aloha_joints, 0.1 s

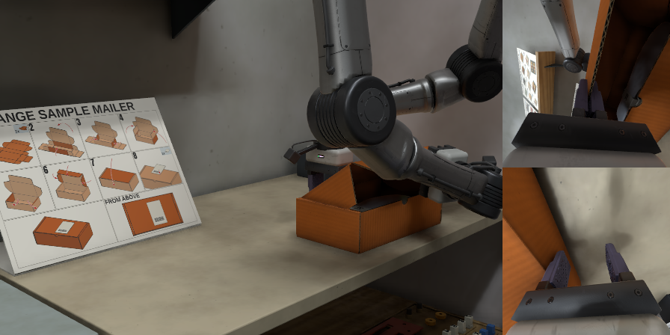R joints 23 13 -72 83 26 -79 -36, 339 -8 856, 1 0 -100, 98 20 1, 59. L joints -10 5 -88 73 -109 -95 20, 129 -51 958, 99 -1 17, 17 3 -99, 2. Torso joints 596. Base. Camera -760 857 1193, 84 -51 -20, -52 -85 -1
[-0.175, 0.094, -1.537, 1.266, -1.900, -1.661, 0.354, 0.02, 0.399, 0.225, -1.254, 1.452, 0.452, -1.383, -0.633, 0.63, 0.596, 0.000, 0.000, 0.000]

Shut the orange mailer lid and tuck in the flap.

[-0.113, 0.088, -1.543, 1.214, -1.996, -1.711, 0.357, 0.00, 0.397, 0.225, -1.254, 1.455, 0.452, -1.385, -0.628, 0.64, 0.596, 0.000, 0.000, 0.000]
